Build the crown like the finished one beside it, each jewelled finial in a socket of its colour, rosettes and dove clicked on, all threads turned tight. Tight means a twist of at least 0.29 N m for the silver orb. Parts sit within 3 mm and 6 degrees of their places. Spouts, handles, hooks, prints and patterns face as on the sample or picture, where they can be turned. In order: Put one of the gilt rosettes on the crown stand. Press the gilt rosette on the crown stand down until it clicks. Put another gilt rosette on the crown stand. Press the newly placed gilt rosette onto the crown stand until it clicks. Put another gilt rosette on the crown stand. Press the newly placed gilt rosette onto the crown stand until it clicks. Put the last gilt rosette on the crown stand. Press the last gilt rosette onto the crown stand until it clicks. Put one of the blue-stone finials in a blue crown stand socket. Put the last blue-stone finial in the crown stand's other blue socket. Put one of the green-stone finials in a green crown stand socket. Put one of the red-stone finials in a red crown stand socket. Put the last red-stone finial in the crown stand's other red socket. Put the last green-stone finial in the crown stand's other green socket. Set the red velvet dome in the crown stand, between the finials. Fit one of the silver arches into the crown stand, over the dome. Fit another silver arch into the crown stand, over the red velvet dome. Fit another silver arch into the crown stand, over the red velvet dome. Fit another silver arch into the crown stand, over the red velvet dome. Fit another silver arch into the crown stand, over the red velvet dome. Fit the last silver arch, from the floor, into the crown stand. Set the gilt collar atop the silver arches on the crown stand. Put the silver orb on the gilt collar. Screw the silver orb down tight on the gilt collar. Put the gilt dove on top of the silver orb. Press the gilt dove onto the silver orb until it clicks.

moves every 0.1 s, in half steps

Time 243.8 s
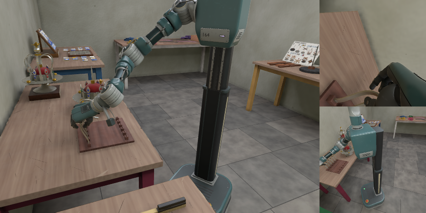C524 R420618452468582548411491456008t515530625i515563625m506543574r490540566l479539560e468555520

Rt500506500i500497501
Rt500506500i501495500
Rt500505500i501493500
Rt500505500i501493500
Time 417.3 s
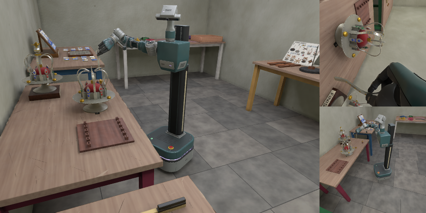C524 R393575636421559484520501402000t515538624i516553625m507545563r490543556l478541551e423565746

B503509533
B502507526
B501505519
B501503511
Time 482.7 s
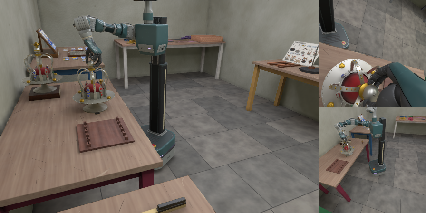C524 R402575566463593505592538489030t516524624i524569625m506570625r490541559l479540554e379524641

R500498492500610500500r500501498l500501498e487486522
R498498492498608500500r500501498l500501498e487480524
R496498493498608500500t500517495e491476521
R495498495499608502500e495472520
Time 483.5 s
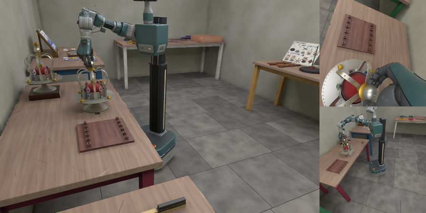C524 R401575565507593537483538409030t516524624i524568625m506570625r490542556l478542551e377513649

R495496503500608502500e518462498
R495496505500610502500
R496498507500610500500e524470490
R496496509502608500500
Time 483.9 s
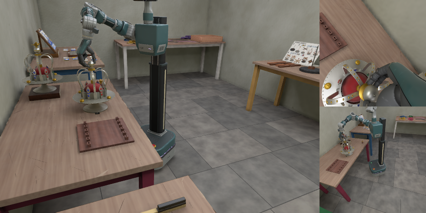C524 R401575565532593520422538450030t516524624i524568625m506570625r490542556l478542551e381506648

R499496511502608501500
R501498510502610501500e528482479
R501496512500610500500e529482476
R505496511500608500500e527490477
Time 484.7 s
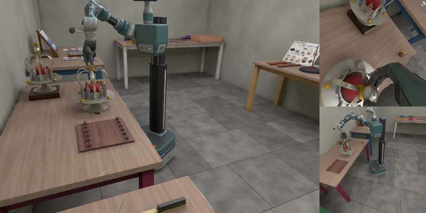C524 R400575566522593470446537575030t516524624i524568625m506570625r490542556l478542551e391500641

R505496505500534500500
hold
Rt499517496r499501500
hold
Rt499513497i498493498m500493497
Rt500505499i499498499m500498499r501500500
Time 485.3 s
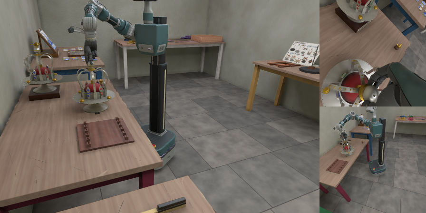C524 R400575566519593468454537580030t515523624i524568625m506569625r490543556l478542551e392500640

R504496501500496500500t501500500i500501500m500501500r501499500
R504496501500492500500t500499500i500501500m500501500
R504498501500488500500t500499500i500502500m500502500
R502500500500472500500t500498500i500502500m500502500
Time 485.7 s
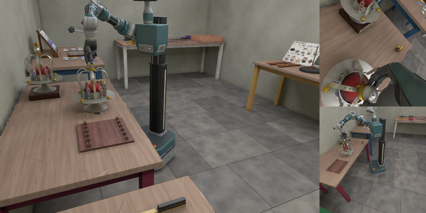C524 R400575566521593469448537577034t516522624i524571625m506572625r491542556l478542551e391500640

R501502498500452500500t500495500i500506500m500505500r500500501l500499501
R499500496500426500500t499496500r500499502l501497503e488504509
R499500494500402500500t499498500i500503500r500498506l501498505
R500498494498392500500r499499504l500499503e478508518
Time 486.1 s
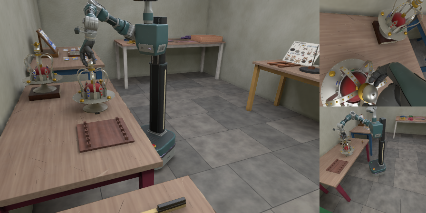C524 R400575566535593487413537533043t515518624i524576625m506576626r491540560l479539554e389501643

R502500493498392500500r499499503l500501504
R504500493500392500500r500500502l500500504e475516517
R504500493500392500500r500500502l501499504
R507498494498392500500r500500502e473522517
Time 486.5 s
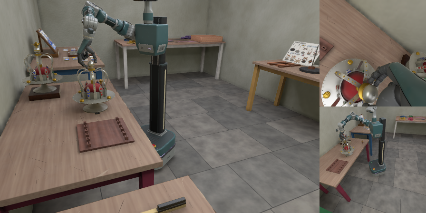C524 R400575565534593517417538460043t515518624i524576625m506576626r490540563l479539559e383504647

R509500496498392500500r500500502e476526512
R509500496500392500500r500500502e477532508
R509500496500392500500r500500502e479536505
R510500499498392500500e482536501
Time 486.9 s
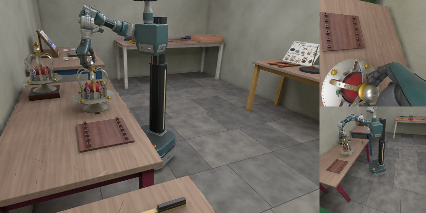C524 R401575565511592536472538412043t515518624i524576625m506576626r490540565l479539559e378510649

R511500501498392500500e485538498
R509498504500392500500e491538490
R509498504500392500500e496538484
R509498504500392500500e500536484
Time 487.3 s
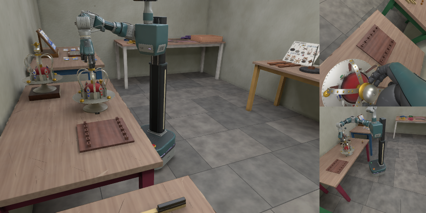C524 R401575565485593535537538415043t515518624i524576625m506576626r490540566l479539559e376518648

R508500506498390500500e504532476
R508500506498390500500e508528475
R506500509500392500500e512524474
R504500509500392500500e514520474
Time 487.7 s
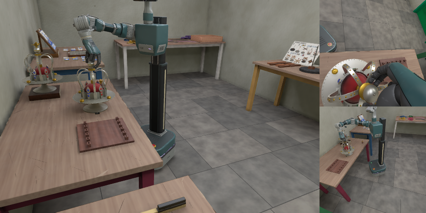C524 R402575566465593513587537469043t515518624i524576625m506576626r490540566l479539559e377523643

R504498507500392500500e515516478
R502498508500392500500e515512478
R500500508500390502500e515508480
R498500507500390502500e514506482
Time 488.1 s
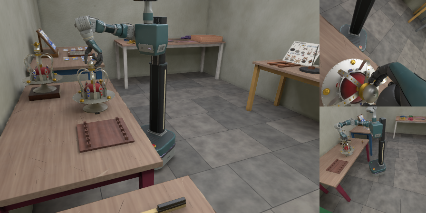C524 R401575566468593479577538551043t515518624i524576625m506576626r490540566l479539559e380526639

R498500507500392500500
R497500505500392500500e507500494
R495500503500396500500
R496496501500414500500
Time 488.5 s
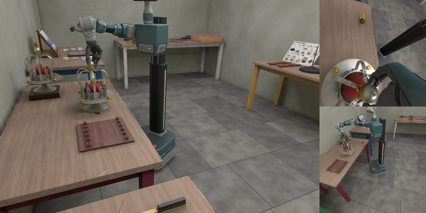C524 R401575566493593463519538591043t515518624i524576625m506576626r490540566l479539559e381526638

R500500502500438500500
R500500502500468502500
R502500501500490502500
R504498499
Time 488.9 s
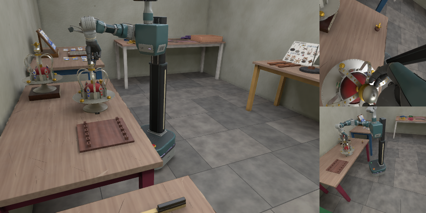C524 R401575566500593463499537593043t515518624i524576625m506576626r490540566l479539559e381526638

hold
Rt500503500i500497500m500497500
R502500501500502500500t500505500i500495500m500495500
Rm500495500
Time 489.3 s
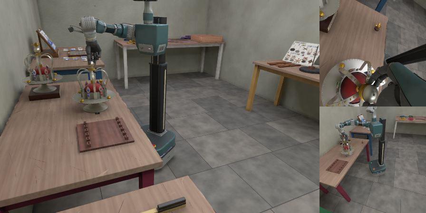C524 R401575566500593463500537593038t515520624i524573625m506574626r490540566l479539559e381526638

R502498501500504500500t500504500i500495500m500495500e502494500
R504498501500510500500t500504500i500495500m500495500
R506498500500528500500t500499500i499495500m500499500
R506500500500548500500t501506499i499497499m500496498
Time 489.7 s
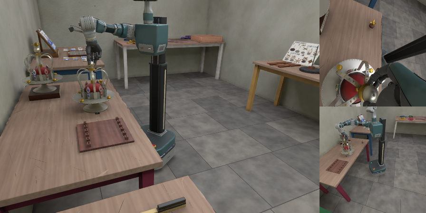C524 R401575566496593463510537592033t515522625i524569626m506571626r490540566l479539559e381526638

R508500498500574500500t502514497i499495498m500493497r500500497l500500498e501504498
R511500495500598500500t502515496l501500497
R511498495500608500500t501513497i499495499r500500497e498502500
R509498496500608500500t500513497i499493499m499491497r500500497l501501497e494498508
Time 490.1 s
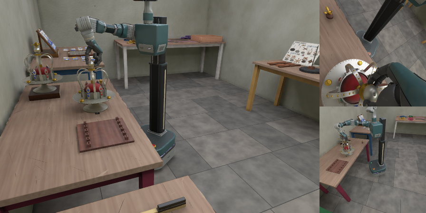C524 R401575566471593477571537560030t516525624i524569625m507571625r490540563l479539557e381526638

R509498494498608500500r500500497e489498513
R506498492498608500500t500512498i499494499m500492498r500500497l500500498e487496516
R504498491500608500500t500513497i498493498r500500497l500500498e488492517
R502498491500608500500t500515496i498492498m500491497l500500498e486488520
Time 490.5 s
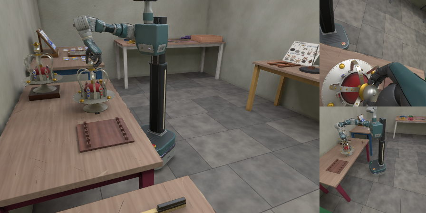C524 R402575566463593505592537489030t516524624i524569625m507571625r490540559l479539554e379525641

R500498492499608502500t500517496m499490497r500501498l500501498e486486524
R498498492499608502500t500518495i499491498m499489496e487482524
R496498493498610500500r499501499l500501499e491476521
R494498493498610500500r499501499l500501499e495472520
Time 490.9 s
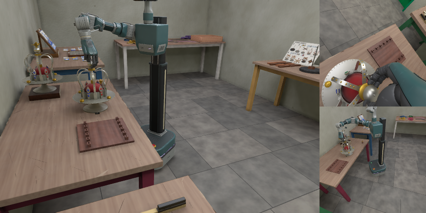C524 R402575565478593531555538425030t516524624i524568625m506570625r490541557l479541552e376520646

R493498496500608502500e499470519
R493498498500608502500
R492498500500608502500m500490497r500501499l500501499e507464511
R492498502500608502500e514462505
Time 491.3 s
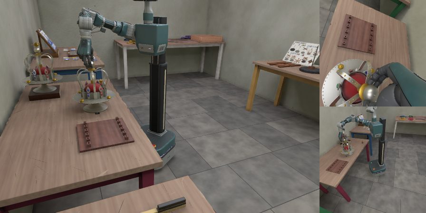C524 R401575565503593538493538408030t515524624i524568625m506570625r490542557l478541551e377513649

R493498504500610502500t500516496i498493498m500491497r500502499e516464500
R493498506500610502500t501518495i498492498m499490497e519468495
R496498507500608502500e524468490
R496498509502608500500t500515496i499493498m500491497
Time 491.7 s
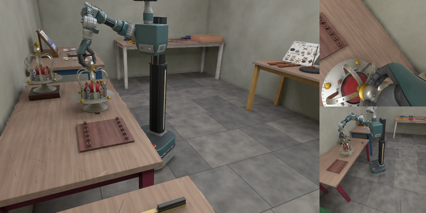C524 R401575565531593520422537449030t516525624i524569625m506570625r490543556l478542551e381506648

R499498511502610500500t500517496i499492498m500490497
R501498510502610501500t500518495i499491498e530482478
R503498512502608501500e531482476
R505498511502608500500e527490477
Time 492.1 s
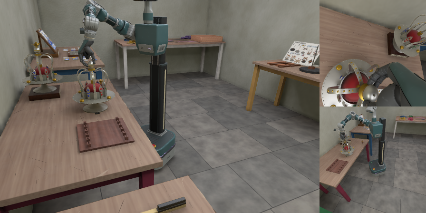C524 R400575565536593491410537523030t515524624i525568625m506570625r490543556l478542551e386501645

R507498511502610500500e525496475
R509498510502606500500e523500476
R508498508500586500500e518502481
R508498506500562500500
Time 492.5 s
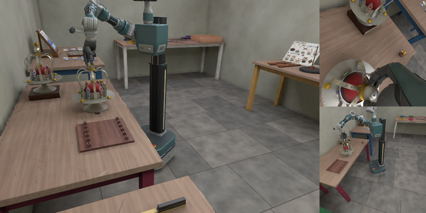C524 R400575566521593469446537575030t515524624i524568625m506570625r490543556l478542551e391500641

R507498504502532500500
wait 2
Rt500514497i499494499m500493498
R505498503500496500500t500505499i500498499m500497499
R505498503500494500500t500499500i500501500m500501500
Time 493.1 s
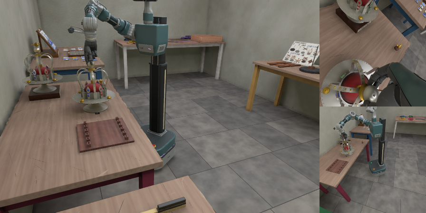C524 R400575566518593468453537580030t515524624i525568625m507570625r490543556l478542551e392500640

R504498501500490498500t500499500
R504498499500472498500t499499500i500502500m500502500
R501500498498450500500t499498500i500503500m500503500
R499500496498424500500t500496500i500506500m500505500r500499501l500499501e486502512
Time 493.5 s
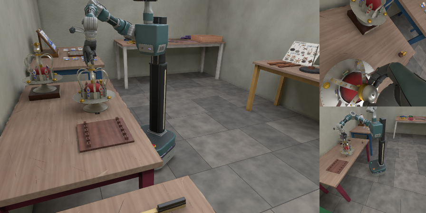C524 R400575566524593471442537572035t515521624i525570625m507572626r490543556l478542551e390501641

R500500494500402500500i499505500r500499502l501497503
R502498491500394500500t500498500m500502500r500498506l501498505
R502500493500392500500r500499504l500499503e476512518
R502500493500392500500r500499507l500501504
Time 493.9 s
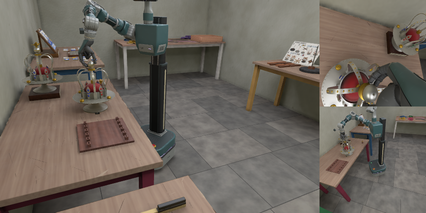C524 R400575565537593498408538506043t515518624i524576625m507576626r490541561l478540555e386502645

R505498495498392500500r500499505l501499504e473518517
R507500494498392500500r500499503l501499504
R509500496498392500500r500500502e476528510
R509500496500392500500r500500501e480528509
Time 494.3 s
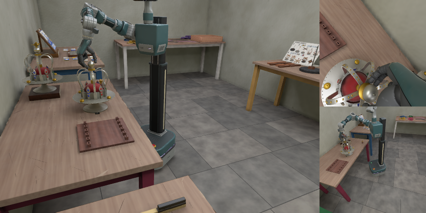C524 R401575565527593526432537437043t515518624i524576625m507576626r490540565l479539559e380507648

R510500498500392500500e481534505
R510500498500392500500e482538501
R508500500500392500500e486538495
R511498501498390500500e490538492
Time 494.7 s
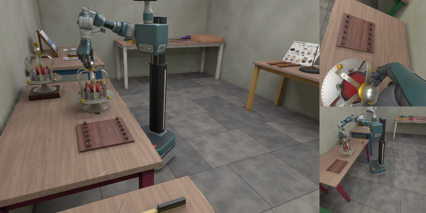C524 R401575565500592538500538408043t515518624i524576625m507576626r490540566l479539559e377514648

R512500505498390500500e493538489
R510498506500392500500e500534484
R508500506500392500500e505532478
R508500506500392500500e509528477
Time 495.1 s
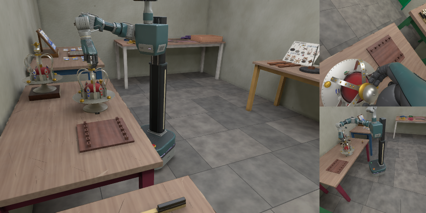C524 R402575565473593526568538437043t515518624i524576625m507576626r490540566l479539559e376521645

R506500509500392500500e512524474
R504498509500390500500e514520474
R502498508500390500500e515514478
R502500508500392500500e515512478
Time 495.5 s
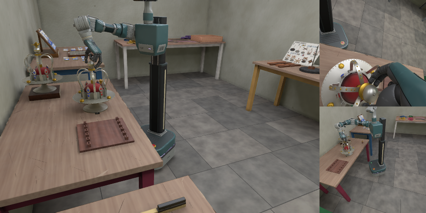C524 R402575566463593498593537506043t515518624i524576625m507576626r490540566l479539559e379525641

R500500508500392500500e515510478
R498498507500392500500e513508484
R498498507500392500500
R497500505500392502500e510500489
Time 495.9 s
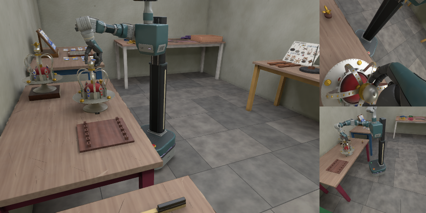C524 R401575566477593471559537572043t515518624i524576625m507576626r490540566l479539559e381527638

R497500503500396502500
R497498503500414500500
R499500502500438500500e501496498
R500500500500466500500
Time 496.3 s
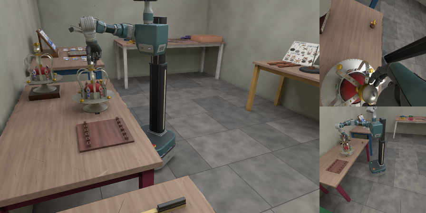C524 R401575566498593463504537593043t515518624i524576625m507576626r490540566l479539559e381526638

hold
hold
hold
R502498501500502500500t500503500i500498500m500497500
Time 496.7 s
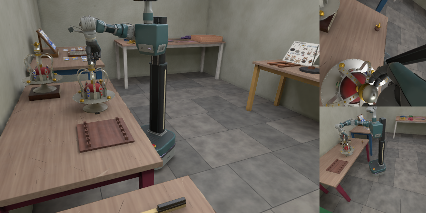C524 R401575566500593463499537593043t515518624i524576625m507576626r490540566l479539559e381525638

R502498501500504500500t500505500i500495500m500494500
R502500501500506500500t500505500
R504500501500510500500t500505500i500495500m500494500
R506500500500526500500t500499500i500495500m500499500
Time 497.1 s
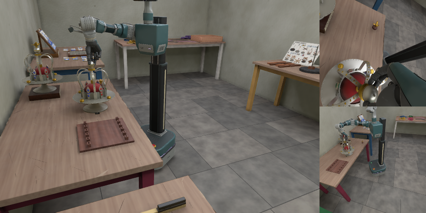C524 R401575566498593463506537593033t515522625i524570625m507571626r490540566l479539559e381526638

R508500500500548502500t500499500i500495500
R508500498500576502500t501505499i500499500m500496499e503500497
R509498496498596500500t501513498i499496499m499493498r500500498l500501498
R511498495498606500500t501516497i499494498m499491497r500500497l501500497
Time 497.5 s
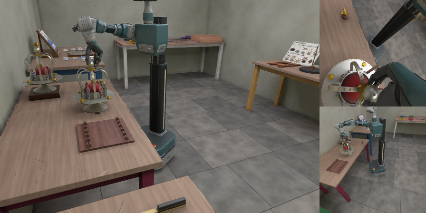C524 R401575566476593471557538573031t515524624i524570626m506571626r490540565l479539558e381526637

R509498496500608500500t501513497i498493498r500500497l501500497e492502510
R509498494500608500500r500500497l501501497e491492515
R506498492500608500500i499493498r500500497l501500498e489494515
R504498493498608500500t500513497i499492498m500491497r500500497l500500498e486494518
